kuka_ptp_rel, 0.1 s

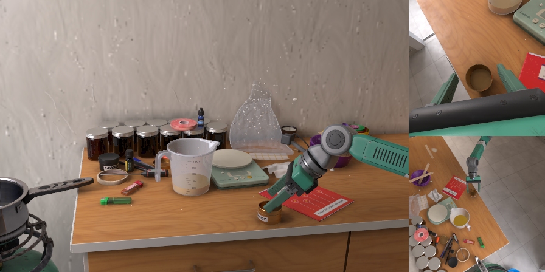R joints -88 -24 50 111 39 -58 149, 344 233 58, 24 61 -75, 93 -38 -1, 80. Torso joints 158. Base. Camera -721 593 630, 92 -16 -35, -17 -99 2

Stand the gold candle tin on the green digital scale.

PTP_REL {A1 -0.20, A2 0.47, A3 -0.11, A4 -1.61, A5 0.09, A6 1.09, A7 -0.78}
GRIP(78.8)
